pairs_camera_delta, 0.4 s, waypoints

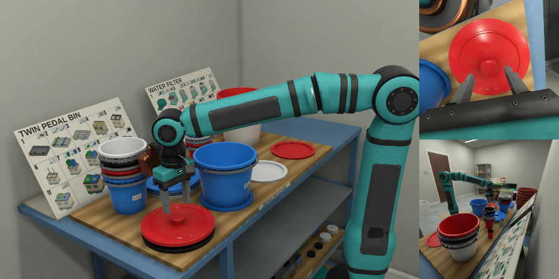R -90 176 1225, 4 93 37, -69 29 -66, 62. Camera 722, -4 -93 -37

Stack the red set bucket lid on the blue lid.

position x=+2 y=+39 z=+16 rotation rx=-0.1 ry=+0.3 rz=+0.6
